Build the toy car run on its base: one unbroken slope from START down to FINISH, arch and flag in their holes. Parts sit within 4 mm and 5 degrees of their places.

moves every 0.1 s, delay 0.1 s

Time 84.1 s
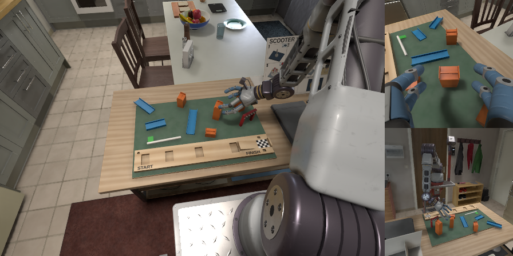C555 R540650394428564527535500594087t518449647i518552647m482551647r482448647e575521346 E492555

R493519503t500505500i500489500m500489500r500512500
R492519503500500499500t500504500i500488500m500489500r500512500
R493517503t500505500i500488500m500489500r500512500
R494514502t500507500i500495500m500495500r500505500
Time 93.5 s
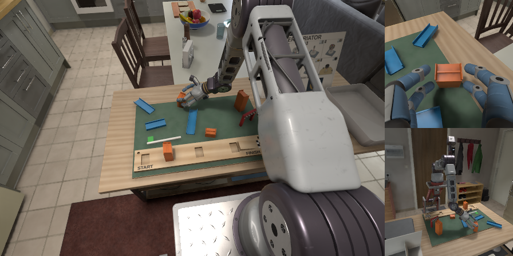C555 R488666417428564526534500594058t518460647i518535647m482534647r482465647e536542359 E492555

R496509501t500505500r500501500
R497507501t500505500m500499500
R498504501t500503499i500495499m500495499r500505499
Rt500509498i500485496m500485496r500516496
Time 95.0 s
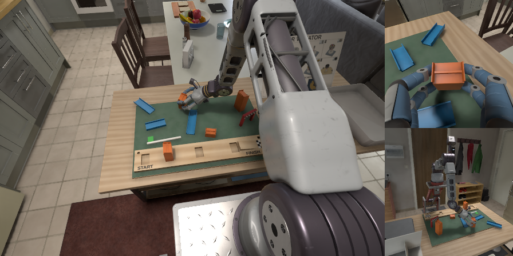C555 R489664408427564524531499595046t519468646i518530646m482530646r482469647e537536357 E492555

R515490451500489500500t500509498r500517496
R515492451500488500500i500485497
R515493450499488500500m500485497
R515494450499488500500
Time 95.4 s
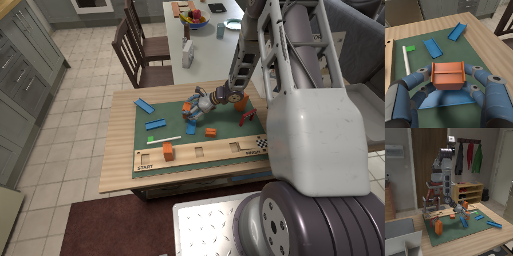C555 R495659387425564514517499599046t519468646i518530646m482530646r482469647e543528354 E492555

R515496450500488500500
R515497451500488500500
R515499450499489500500
R515501450499489500500
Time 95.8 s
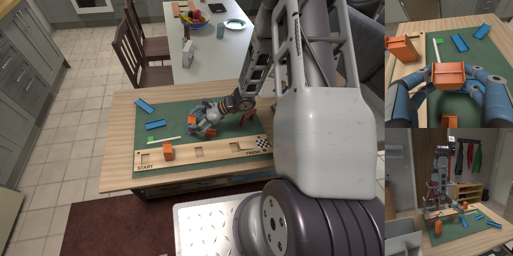C555 R502657366424565501500499600046t519468646i518530646m482531646r482469647e549523352 E492555

R514503454500490500500
R512506459500493500500
R508511471499496500500
R505514482
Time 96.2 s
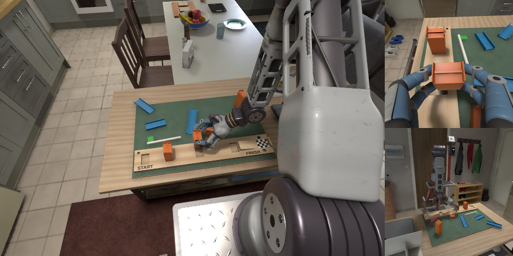C555 R508659346424565491487499599046t519468646i518530646m482531646r482469647e555523352 E492555

R502510492
hold
hold
R500500501
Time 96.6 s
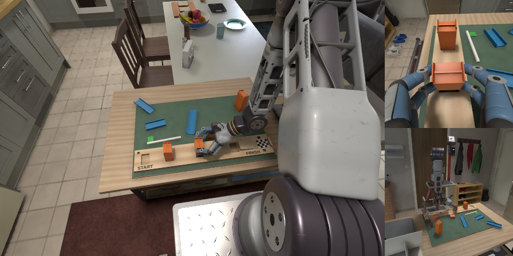C555 R509662341424564489485499599046t519468646i518530646m482531646r482469647e557528353 E492555

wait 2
R501501500
R501503500
R501504500
R501504500500501501500
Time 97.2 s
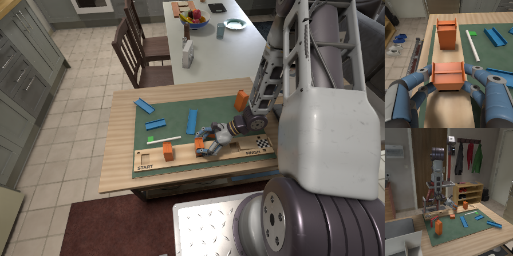C555 R509663341424564489485500599046t519468646i518530646m482531646r482469647e557528354 E492555

R501505499
R500506499
R500506500
R500505500
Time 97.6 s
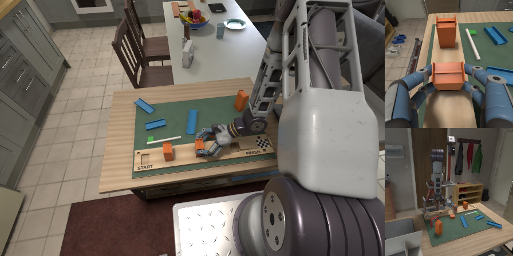C555 R509665341424564490486499599046t519468646i518530646m482531646r482469647e558531355 E492555

R500505500
R500505500
R500505500
R500505500
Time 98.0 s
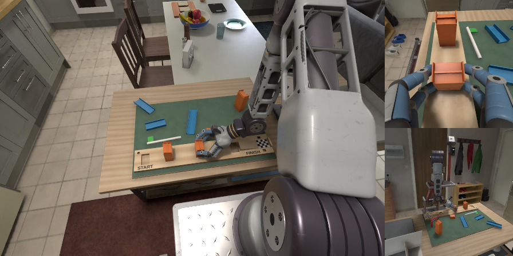C555 R509667341424564490486499599046t519468646i518530646m482530646r482469647e558533355 E492555

R500505500
R500504500
hold
hold
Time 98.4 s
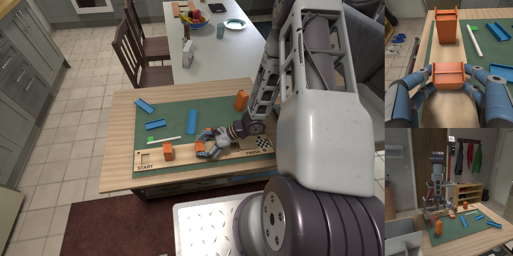C555 R509669341424564490486499599046t519468646i518530646m482531646r482469647e559535356 E492555

Rt500507498i500488497m500488497r500513497
R500500500t500503499i500495499m500495499r500506499
R500499500t500499500i500501500m500500501r500500501
Rm500501500r500499500
R502496500i500501500
R504493501t500499500m500501499r500499499
R506489501t500498500i500502500m500502500r500498500
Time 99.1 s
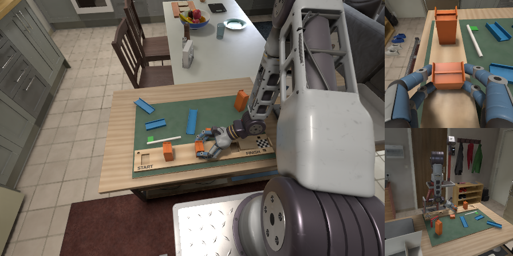C555 R510669341424564490486500599050t519467646i518532646m482532647r482467647e559534356 E492555

R509485503t500493500i500507500m500507500r500494500
R518477508500503500500t500491500i500510500m500510500r500491500
R526471514500506500500t500489500i500512500m500511500r500489500
R529472518500511501500t500491500i500510500m500510500r500490500
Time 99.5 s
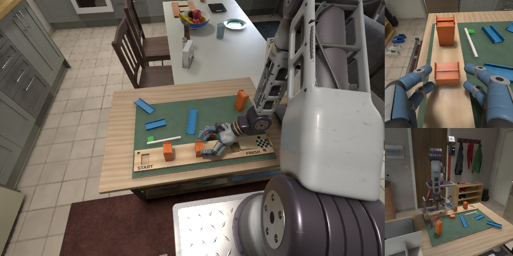C555 R514662343424564491488499599061t519460646i518538647m482538646r482462647e563527352 E492555

R528478521500515501500i500507500
R527483523500518501500
R526485523500519502500
R526487523500519502500
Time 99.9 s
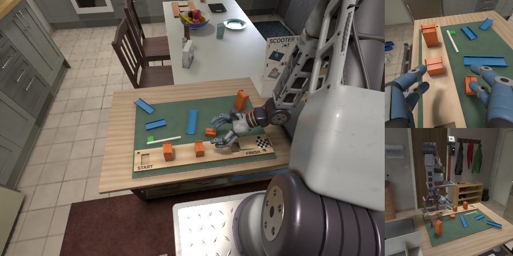C555 R526652352423563507508499600080t519452646i518547647m482547647r482452647e574518345 E492555

R526488524500518501500
R525489525501518501500
R525490525501518501500
R525491525501519501500
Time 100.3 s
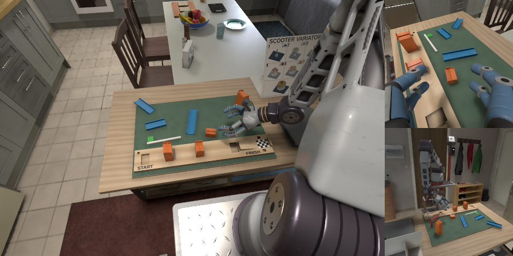C555 R537647363426561528535500594080t519452646i518548647m482548646r482452647e581514339 E492555

R525492526501519501500
R525493526501519501500
R524493526501518501500
R524494526501518501500
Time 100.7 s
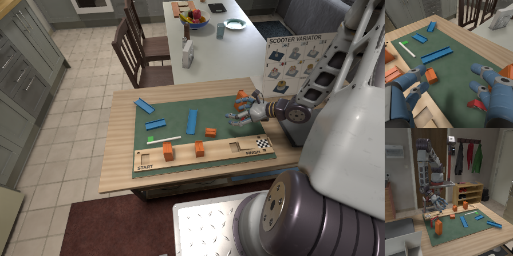C555 R548643374435560547559499581080t519452646i518548647m482548646r482452647e584511336 E492555

R525494527501519501500
R525495527501519500500
R524496528501518500500
R525499529501516500500
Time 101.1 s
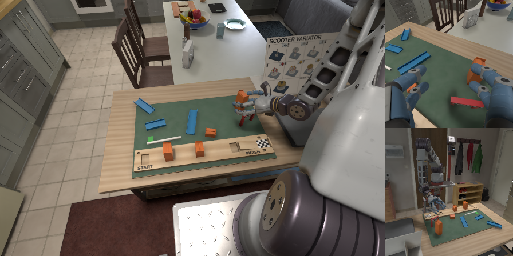C555 R559640386449558564578500562080t519452646i518548647m482548646r482452647e585510335 E492555

R525501529501513500500
R520505525501508500500
R512508519501504500500
R506506510
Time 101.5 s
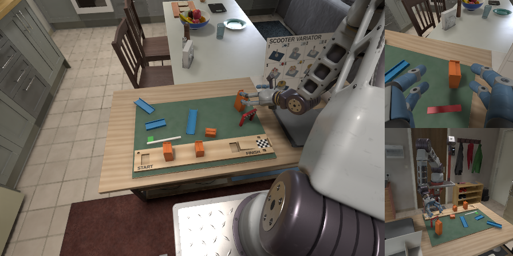C555 R569641398462557572588499547080t519452646i518548647m482548646r482452647e585512336 E492555

hold
R500500500
hold
R500501500t500503500i500498500m500498500r500501500
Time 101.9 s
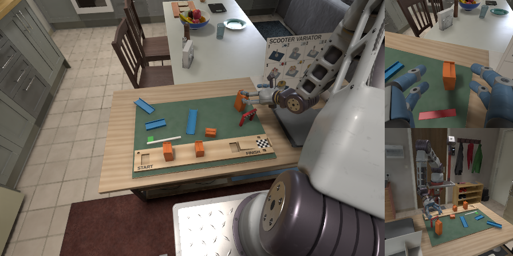C555 R570642401463557573589499546080t519452646i518548647m482548646r482452647e585514337 E492555

R499504502t500507500i500495500m500495500r500505500
R498509505t500510500i500491500m500491500r500508500
R496514507t500511500i500489500m500489500r500511500
R496516508499500500500t500511500i500489500m500488500r500512500
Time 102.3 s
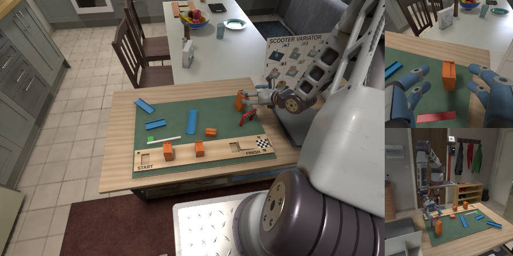C555 R570645402463557573589499546066t519460646i518542647m482542646r482457647e585516339 E492555

R495519510t500511500i500488500m500488500r500512500
R495521511t500511500i500488500m500488500r500512500
R495521510t500506500i500492500m500493500r500508500
R495518509t500508498i500488497m500488497r500513497
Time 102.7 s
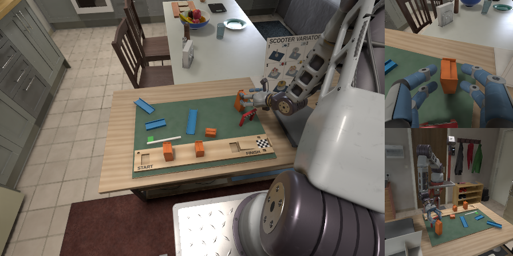C555 R567654407462557573589500546037t519474646i518527647m482527647r482472647e584525345 E492555

R496515508t500501500i500499500m500499500r500501500
R497513507t500502500i500498500r500500501
R498511506t500506499i500491498m500489498r500511498
R498509504t500517494i500475491m500475491r500526490
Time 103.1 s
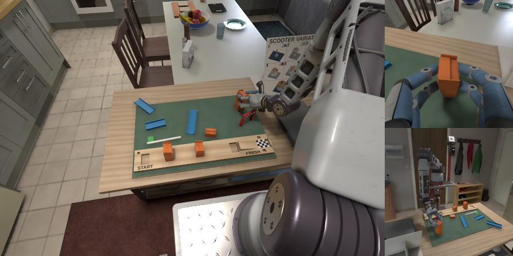C555 R566659410462557573589500546033t519476646i518524646m482525646r482474647e583529347 E492555

R499505502t500523490i500466484m500467485r500534484
R499504501t500520492i500470487m500471488r500530487
Rt500518493i500473489m500474489r500527489
Rt500517494i500474490m500475490r500526490
Rm500476491
Ri500475490r500525490
R498502501t499516494
R491496499i500475491r500524491
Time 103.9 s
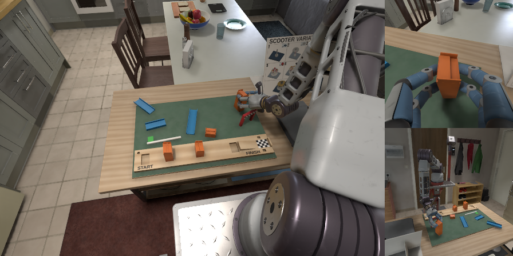C555 R566660410462557573589499546029t519477645i518523645m482522645r482477646e583531348 E492555

R482489496
R469484492i500475490m500477491
R460484487500502500500
R452486483500503500500
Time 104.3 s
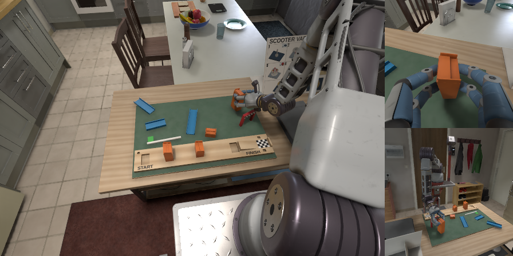C555 R559656408463557573589500546029t518477645i518523646m482523646r482477646e577527348 E492555

R450488480500503500500
R450491478500504500500
R450492477500504500500
R450493476500504500500
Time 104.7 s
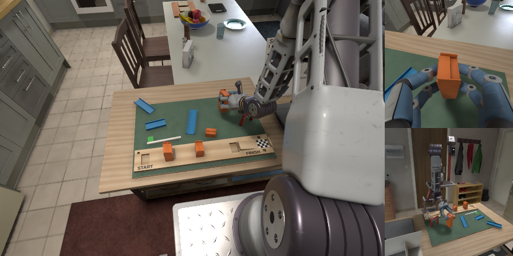C555 R538651400466557575591500541029t518477645i518523646m482523646r482477646e559521350 E492555

R451493475500504500500
R451494474500505500500
R452495473500505500500
R452496472500504500500
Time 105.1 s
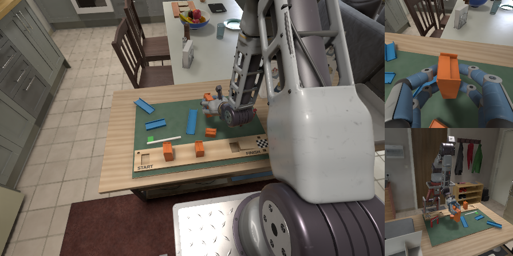C555 R517648390471557577594500535029t518477645i518523646m482523646r482477646e534518349 E492555

R453496471500504500500
R453497470500504500500
R454497469500505500500
R455498469500505500500
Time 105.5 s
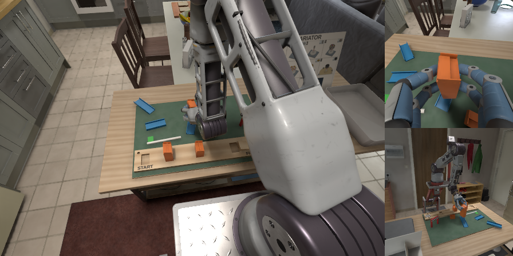C555 R497647377476558578596500529029t518477645i518523646m482523646r482477646e507517340 E492555

R455498468500504500500
R456499467500504500500
R456499465500505500500t500516495m500477492r500523492
R457500464500505500500
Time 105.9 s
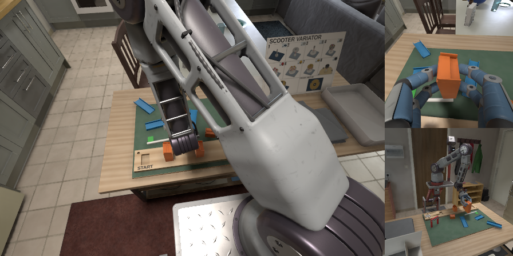C555 R478646363481558579597500523029t518477645i518523646m482523646r482477646e482516323 E492555

R459501463501504500500
R461503462500504500500
R462505461500503500500t500515495i500477491m500479493r500521493
R467507461500502500500t500514495i500478491m500480493r500520493
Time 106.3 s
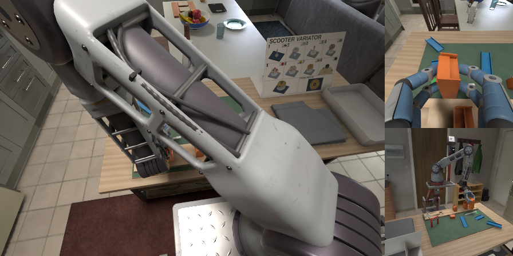C555 R461647347486557581599500517029t518477646i518522646m482522646r482477646e464516300 E492555

R473509463m500481493
R482512472t500513496i500479492m500482494r500519494
R490513482
R496509492
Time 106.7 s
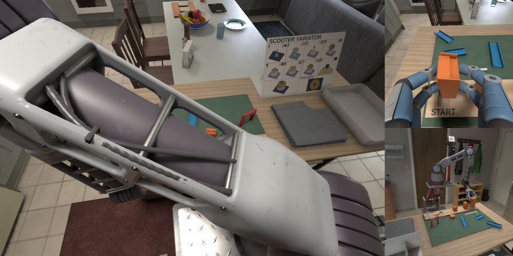C555 R449650332488557581599500515030t518477646i518522646m482523646r482477646e455520282 E492555

hold
hold
R500500500
hold
R498500498501500500500i500480492m500483494r500518494
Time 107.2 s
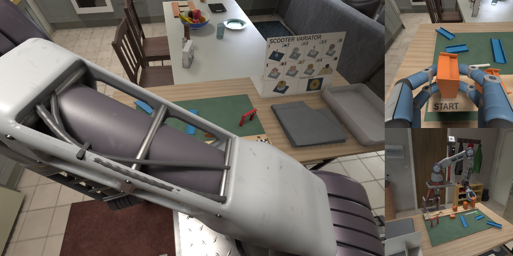C555 R448653330488557581599500515030t518477646i518522646m482523646r482477646e453522280 E492555

R496501496502500501500
R495501495503499501500
R497501496502499501500
hold
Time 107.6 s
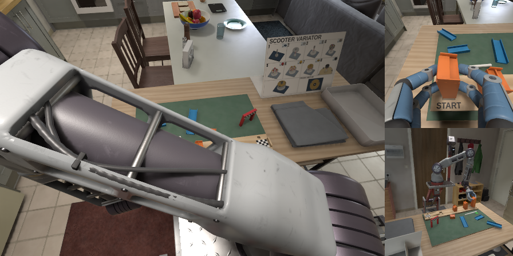C555 R447653328486555582599501516030t518477646i518522645m482523646r482477646e452524278 E492555

hold
R500500500
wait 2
R500502500
R500504500
R500505500501501500500
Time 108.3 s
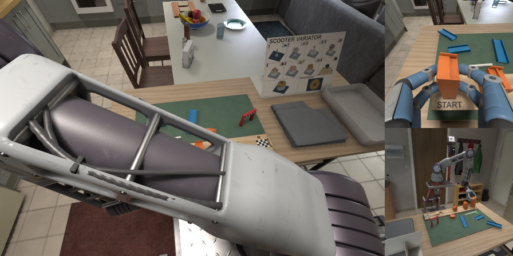C555 R447654328486555583599501516030t518477646i518522645m482523646r482477646e451525277 E492555

R500504500
R500504499500500500500
R500505500
R500506500
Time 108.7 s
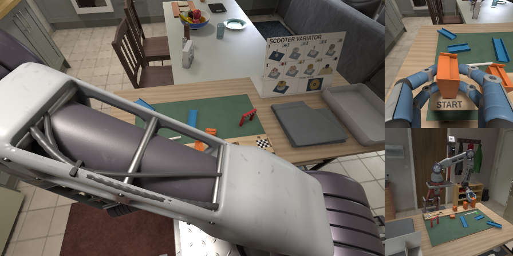C555 R447656328487554583599501515030t518477646i518522645m482523646r482477646e450527277 E492555

R500506500
R500505500
R500504500
R500504500
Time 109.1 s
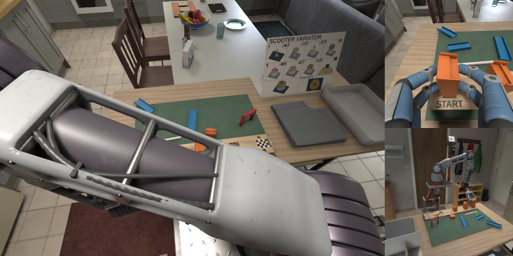C555 R447658328487554583599501515030t518477646i518522645m482523646r482477646e449529277 E492555

hold
R500501500
R500501500i499480492m499484495
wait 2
Rt500507498i500489497m500492498r500509498
R500500500t499500500i500499500m500499500r500501500
Rt500499500i500501500m500501500r500499500
R500499500
R500496502t500499500r500499500
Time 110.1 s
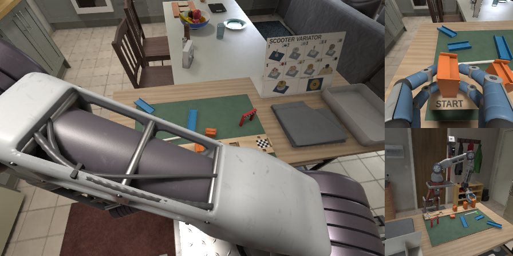C555 R447659328487554583599501515033t518475646i518524646m482524646r482475647e449530277 E492555

R500493504i500501500m500501500
R499489506t500495500i500505500m500505500r500495500
R499485510t500491500i500509500m500510500r500490500
R501480524499501500500t500489500i500512500m500512500r500488499
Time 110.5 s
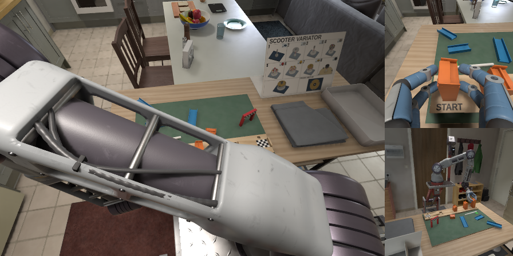C555 R446655330487554583599501515039t518472646i518527646m482527646r482472647e450527279 E492555

R505477538498502500500t500489500i500512500m500512500r500488499
R514478545496504500500t500489500i500512500m500512500r500489500
R522481545494506499500t500489500i500512500m500512500r500489500
R532486542493507499500t500488500i500512500m500512500r500489500
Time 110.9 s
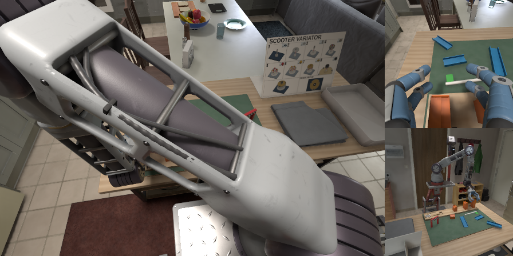C555 R450646346490558581599501511067t518458646i518541646m482541646r482458646e459517291 E492555

R540491536493508500500i500509500m500509500r500491500
R547497528494508500500
R551500522494507500500
R553504515493507499500
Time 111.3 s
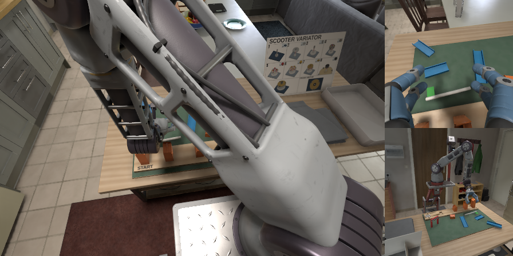C555 R468643360499566575600501500087t518448646i518551646m482551646r482448647e474508306 E492555

R554507510493507500500
R554511506494507500500
R555513504495506500500
R554515501497504500500
